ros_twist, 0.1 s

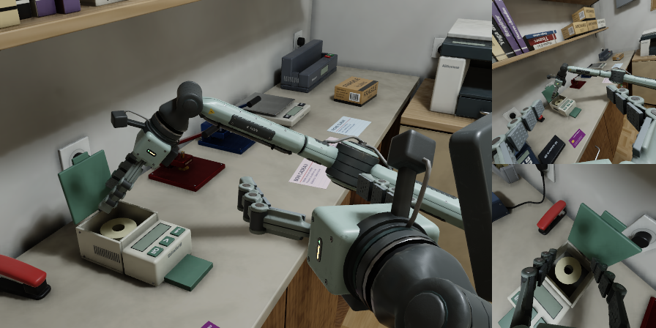R 819 -37 138, 55 34 -76, 54 -84 2, 70. L 365 142 366, 66 -73 -15, -75 -66 -10, 116. Camera 223 548 609, 41 -79 -46, -89 -46 0

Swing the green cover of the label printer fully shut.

right_twist: {linear: {x: 0.020, y: -0.007, z: 0.157}, angular: {x: 0.20, y: -0.39, z: -0.46}}
right_gripper: {position: 0.035}
left_twist: {linear: {x: 0.000, y: 0.000, z: 0.000}, angular: {x: 0.00, y: 0.00, z: 0.00}}
left_gripper: {position: 0.116}
